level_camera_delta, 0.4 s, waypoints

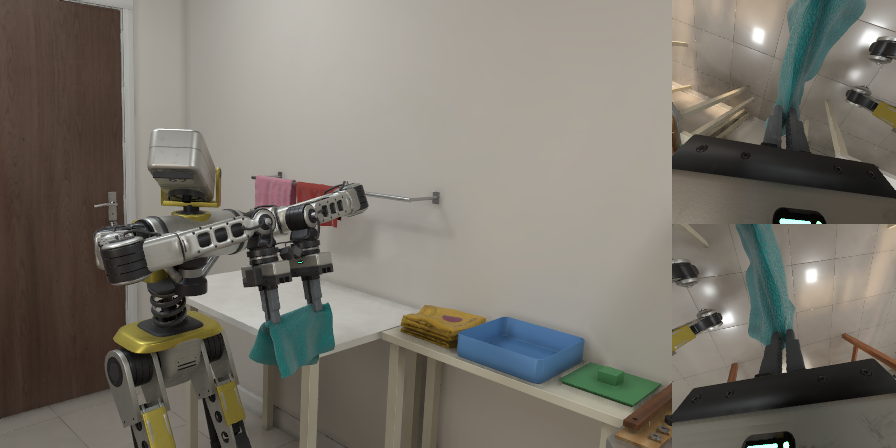R -122 413 1256, 19 97 -17, 72 -25 -64, 7. L -34 412 1352, 19 97 -17, -72 26 64, 7. Base. Camera 649, 1 16 99, 100 -4 0

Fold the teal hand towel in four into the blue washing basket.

R500500500500501500497 L501500501500501500497 B500500451
